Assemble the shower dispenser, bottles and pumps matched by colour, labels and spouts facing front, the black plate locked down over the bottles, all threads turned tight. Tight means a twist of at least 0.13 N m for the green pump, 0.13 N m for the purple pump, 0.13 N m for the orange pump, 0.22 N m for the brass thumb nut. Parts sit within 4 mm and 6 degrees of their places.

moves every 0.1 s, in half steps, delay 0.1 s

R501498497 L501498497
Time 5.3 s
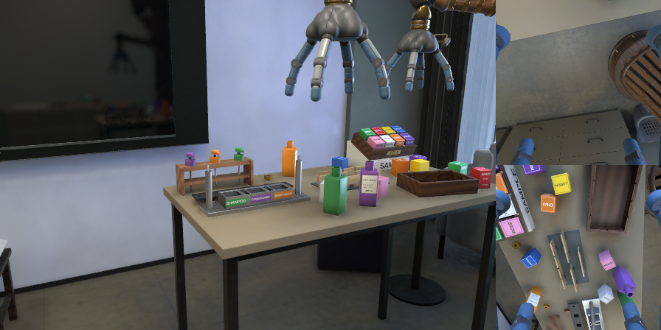C513 R641517610500600500449500414195t500390679i609500679m500609679r391500679e743452584 L548514485500600500551500586195t500610679i610500679m500390679r390500679e652449484

R501500497
R500506496e495506503 Le495504503
R500512496e495516503 Le494510505
R501520497e495522503 Le494514507
R501524497e495526503 L500496496e494516510
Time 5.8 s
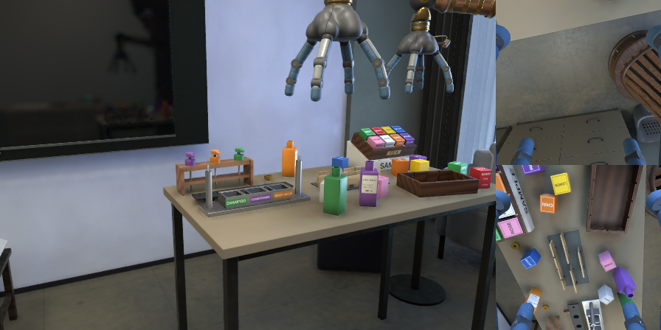C513 R641519609500600500449500414195t500390679i609500679m500609679r391500679e742454584 L548514485500600500551500586195t500610679i610500679m500390679r390500679e652451484

R501530497e495532503 Le492520511
R500534496e495536503 Le493524512
R500536496e495538503 Le493524512
R503536496e495538503 Le493524512
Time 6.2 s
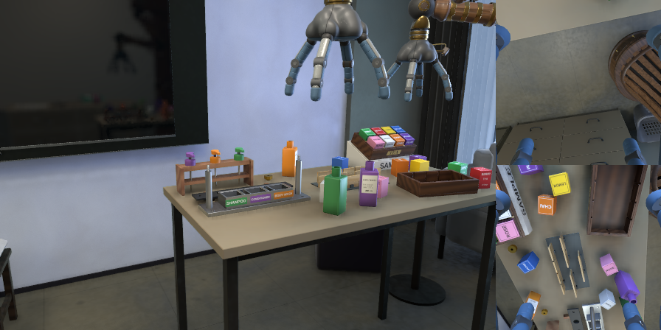C513 R641527609500600500449500414195t500390679i609500679m500609679r391500679e742463584 L548513485500600500551500586195t500610679i610500679m500390679r390500679e651457487

R503536496e496538502 Le492524511
R501534497e495536503 Le492522511
R501530497e495532503 Le492520511
R501524497e495526504 L503500496e493516508
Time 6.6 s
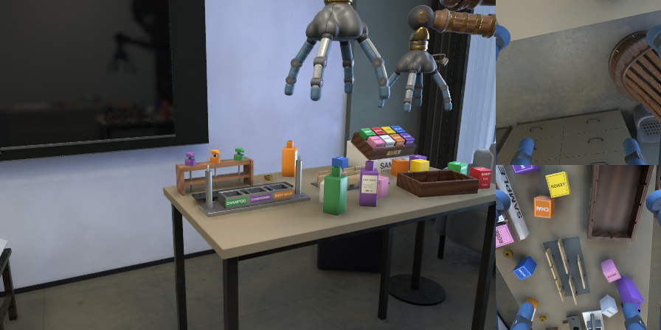C513 R641535609500600500449500414195t500390679i609500679m500609679r391500679e742470584 L548513485500600500551500586195t500610679i610500679m500390679r390500679e651461488

R500518496e495520503 Le494512505
R500512496e495514503 L501500497
R501506497
hold
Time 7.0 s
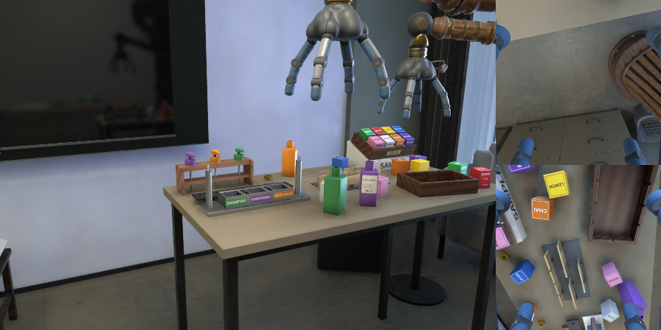C513 R641539609500600500449500414195t500390679i609500679m500609679r391500679e742475584 L548513485500600500551500586195t500610679i610500679m500390679r390500679e650464490

hold
hold
R491502485500514500500t500504500i496500500m500496500r504500500 L492500484500496500500e490482511
R477506469500530500500t500509500i491500500m500491500r509500500 L482500466502492499500e478464524
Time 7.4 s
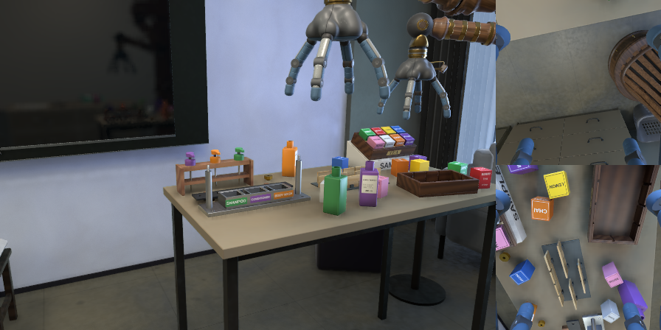C513 R641540609500600500448500414195t500391679i609500679m500609679r391500679e742475584 L548514485500600499550501586195t500610679i610500679m500390679r390500679e650465490

R457512447500554500500t500512500i489500500m500489500r511500500 L466500443502488499500e461448529
R443514430502574499500t500510500i489500500m500489500r511500500 L457500427500484500500e448460516
R432518417502584499500t500507500i489500500m500489500r511500500 L463498436500486500500e456482501
R431520415502588499500t500505500i489500500m500489500r511500500 L476500454499492503500
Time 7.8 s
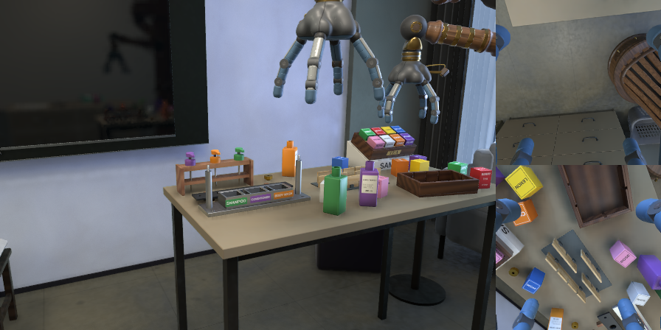C513 R631543598500600499416500446172t500404679i596500679m500596679r404500679e734483577 L540514473501600501541499591195t500610679i610500679m500390679r390500679e642456494

R434520416502588499500t500505500i489500500m500489500r511500500 L492498477499496503500
R436520420501588502500t500506500i489500500m500489500r511500500
R436518420501588502500t500507500i489500500m500489500r511500500e433528443 L504498500
R435518418501588502500t500508500i489500500m500489500r511500500e435520451
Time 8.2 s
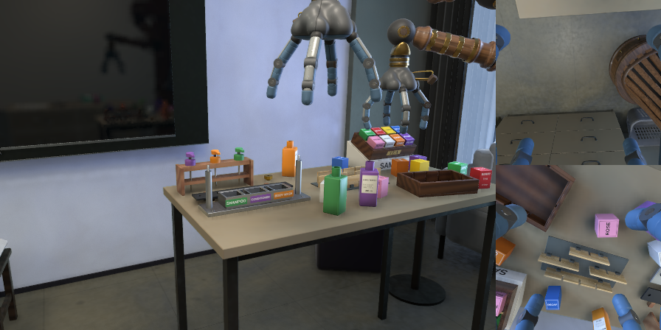C513 R615547580500600499401501511151t500411679i582500679m500582679r418500679e718493561 L538514469500600500539500592195t500610679i610500679m500390679r390500679e639456493

R433518419503586501500t500509500i489500500m500489500r511500500e437512455
R434518421503584501500t500509500i489500500m500489500r511500500e439506460
R435518422501582502500t500509500i488500500m500488500r512500500e443502467
R438518425502582504500t500509500i488500500m500488500r512500500e444500471
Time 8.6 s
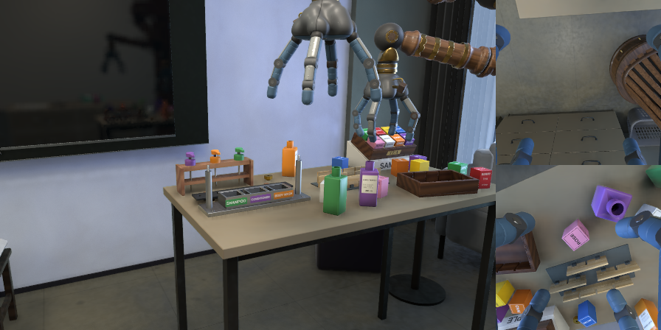C513 R601552563501600500428501570127t500422679i569500679m500569679r431500679e704497551 L538514469499600500539500592195t500610679i610500679m500390679r390500679e639456493

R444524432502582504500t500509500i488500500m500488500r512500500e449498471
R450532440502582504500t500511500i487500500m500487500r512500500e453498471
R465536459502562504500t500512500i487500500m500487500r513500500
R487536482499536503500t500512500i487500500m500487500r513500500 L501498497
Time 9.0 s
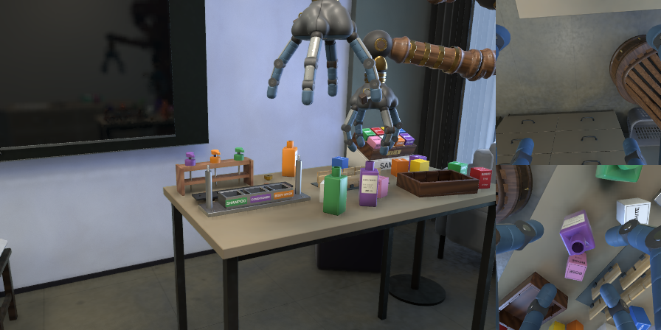C513 R589558549501600501481500598100t500435679i554500679m500554679r446500679e693497544 L538514469499600500539500592195t500610679i610500679m500390679r390500679e639456493

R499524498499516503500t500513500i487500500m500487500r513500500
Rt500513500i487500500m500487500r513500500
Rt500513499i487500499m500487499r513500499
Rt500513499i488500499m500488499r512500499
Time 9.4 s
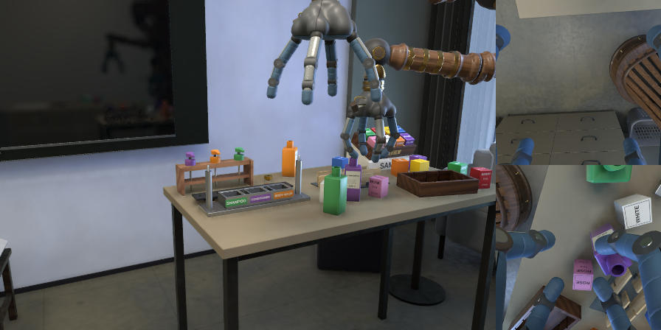C513 R588563549500600500492500600068t500451679i539500680m500539680r461500679e692497541 L538514469500600500539500592195t500610679i610500679m500390679r390500679e639456493

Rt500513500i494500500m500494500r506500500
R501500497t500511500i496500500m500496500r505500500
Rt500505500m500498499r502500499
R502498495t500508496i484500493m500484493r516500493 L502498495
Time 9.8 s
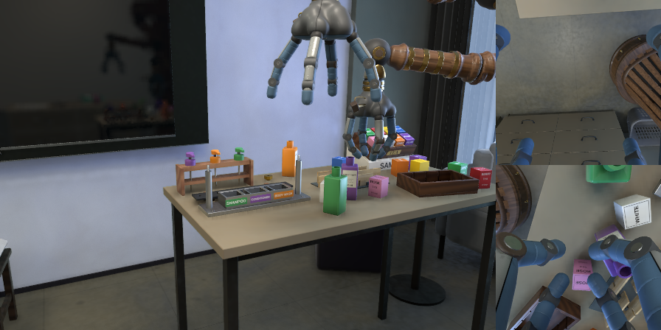C513 R588563548500600500492500600044t500466679i530500679m500530679r470500679e692497541 L538514469500600500539500592195t500610679i610500679m500390679r390500679e639456493

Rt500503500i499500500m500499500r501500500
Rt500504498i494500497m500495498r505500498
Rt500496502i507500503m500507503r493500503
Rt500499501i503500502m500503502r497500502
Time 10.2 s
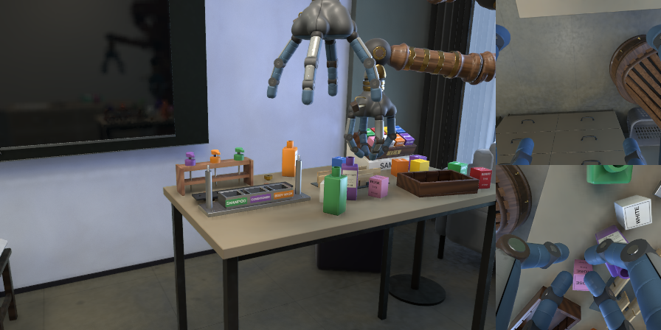C513 R588563548500600500492500600033t500471677i523500676m500524677r476500676e692497541 L538513469500600500539500592195t500610679i610500679m500390679r390500679e639456493

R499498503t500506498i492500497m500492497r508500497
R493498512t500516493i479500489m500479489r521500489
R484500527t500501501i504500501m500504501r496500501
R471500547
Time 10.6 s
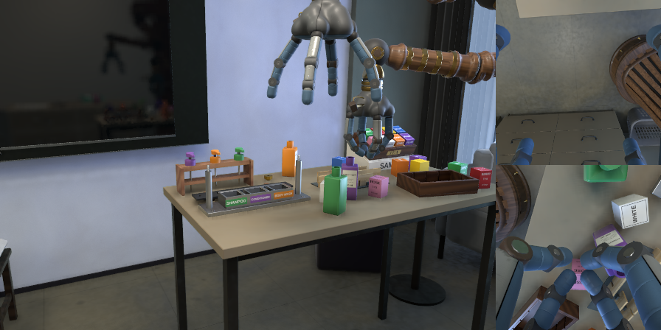C513 R587563550500600500492500600014t500480674i513500672m500513672r487500672e692497542 L538513469500600500539500592195t500610679i610500679m500390679r390500679e639456493

R465502558
R466502556
R476506542m500502501r498500501
R488514521
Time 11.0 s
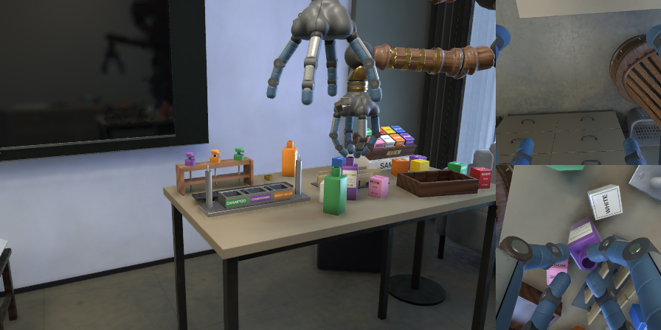C513 R580564562501600500492500600036t500472679i528500678m500528678r472500678e684491549 L538514469500600500539500592195t500610679i610500679m500390679r390500679e639456493

R498522505e489490510
R501522497
R501516497
R503508496
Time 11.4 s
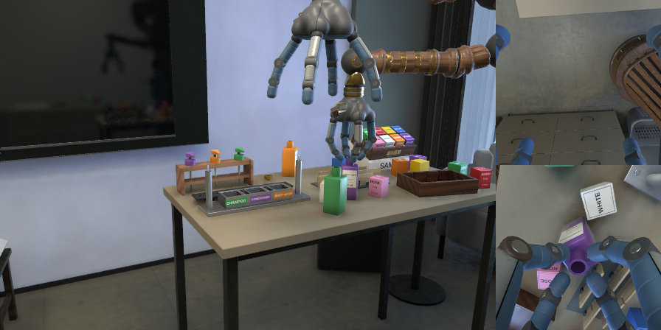C513 R578569564500600500492500600037t500472679i528500678m500529679r471500679e682489551 L538513469500600500539500592195t500610679i610500679m500390679r390500679e639456493

R502502499
hold
hold
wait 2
R503496496
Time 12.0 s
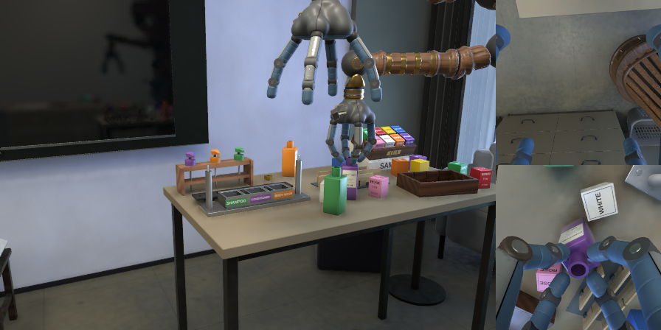C513 R579570564500600500492500600037t500472679i528500678m500529679r471500679e682490550 L538513469500600500539500592195t500610679i610500679m500390679r390500679e639456493

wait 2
Rt500501500m500499500r501500500
Rt500505500i496500500m500495500r505500500
hold
Rt500505500i495500500m500495500r505500500
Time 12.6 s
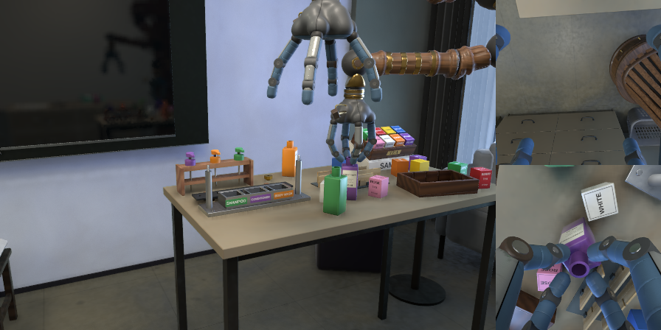C513 R579569564500600500492500600032t500475679i527500679m500527679r473500679e682490550 L538514469500600500539500592195t500610679i610500679m500390679r390500679e639456493

Rt500505500i495500500m500495500r505500500
Rt500505500i495500500m500495500r505500500
Rt500505500i495500500m500494500r506500500
Rt500499500i495500500m500499500r506500500
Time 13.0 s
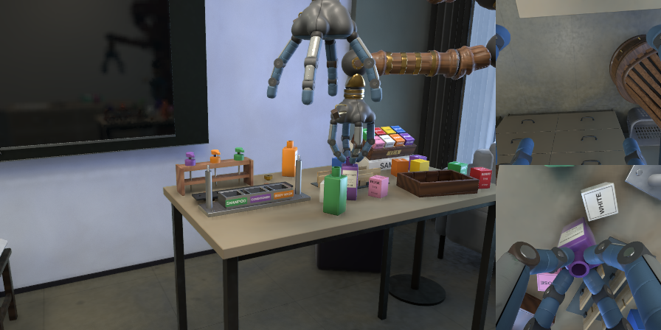C513 R579569564500600500492500600022t500480679i522500679m500522679r478500679e682490550 L538513469500600500539500592195t500610679i610500679m500390679r390500679e639456493

Rt500502499i497500499m500496498r504500498
Rt500508495i490500494m500488493r511500493
Rt500514493i483500489m500481489r518500489
Rt500515492i480500488m500478488r521500488
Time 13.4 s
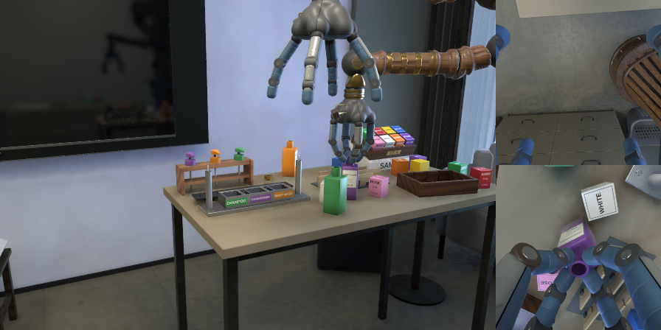C513 R579569564500600500492500600019t500481678i520500678m500520679r481500679e682490550 L538514469500600500539500592195t500610679i610500679m500390679r390500679e639456493

R501496497m500479488r520500488
R501484497
R502468499
R502446499
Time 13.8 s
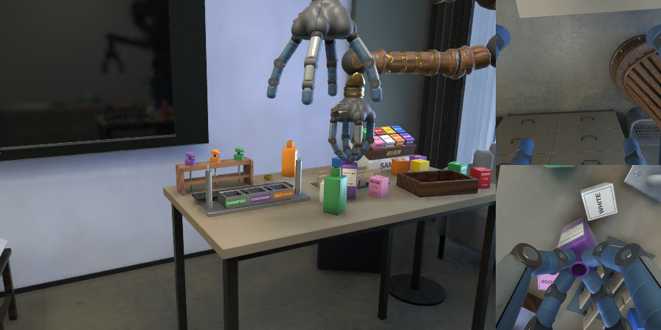C513 R579567564500600500492500600018t500482678i519500678m500520679r481500679e682490550 L538514469500600500539500592195t500610679i610500679m500390679r390500679e639456493

R501424497
R501406497
R501396497e487482524
R501392497e482476528
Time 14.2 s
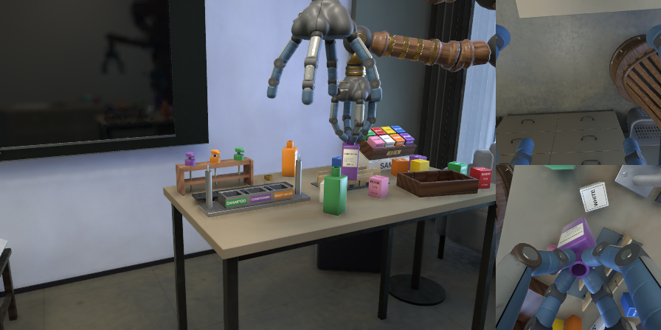C513 R579550564499600500492500600018t500482678i519500678m500520679r481500679e683489552 L538514469500600500539500592195t500610679i610500679m500390679r390500679e639456493

R501394497e477474526
R501412497e477476522
R502440495
R501468497
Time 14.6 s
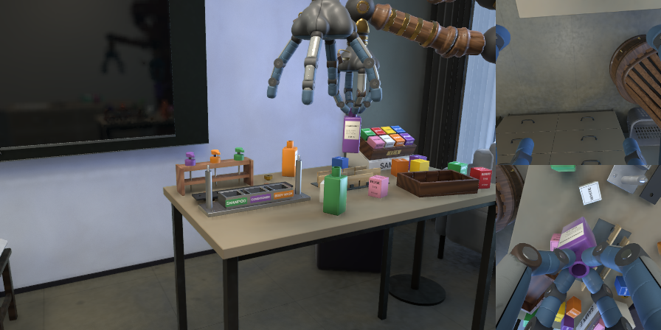C513 R579530564499600500492499600018t500482678i519500678m500520679r481500679e681486557 L538514469500600500539500592195t500610679i610500679m500390679r390500679e639456493

R501488497
hold
hold
hold
B502501500
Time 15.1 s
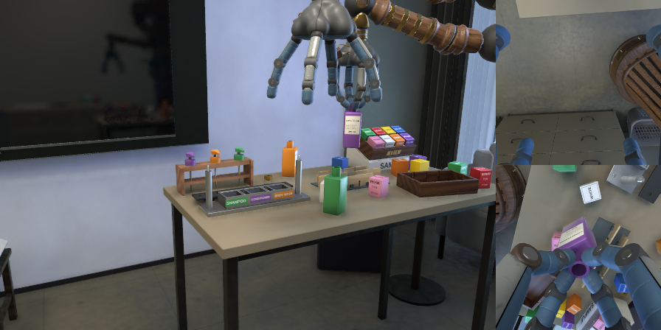C513 R579528564500600500492500600018t500482678i519500678m500520679r481500679e680485557 L538514469500600500539500592195t500610679i610500679m500390679r390500679e639456493

B506503501
B511505503
R496500497 B516508504
B521511505
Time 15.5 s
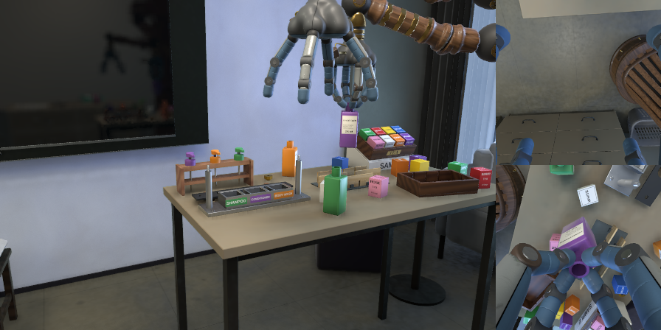C513 R575528564500600500491500600018t500482678i519500678m500520679r481500679e676484558 L535513468499600500538500592195t500610679i610500679m500390679r390500679e636456493

B526513506
B530515508
B534517509
B536519509
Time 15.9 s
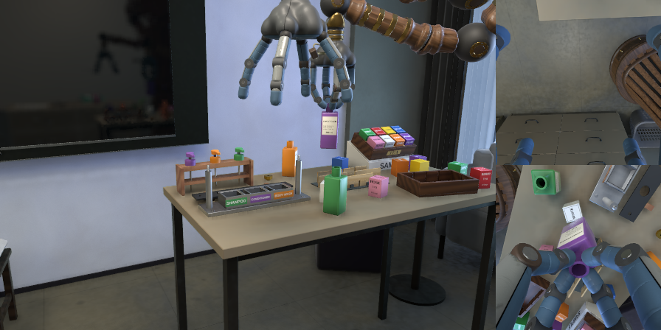C513 R558528562500600500489500599018t500482678i519500678m500520679r481500679e662484558 L520514465499600500537500593195t500610679i610500679m500390679r390500679e623456493

B539520509
B541521510
B543521511
B544522511
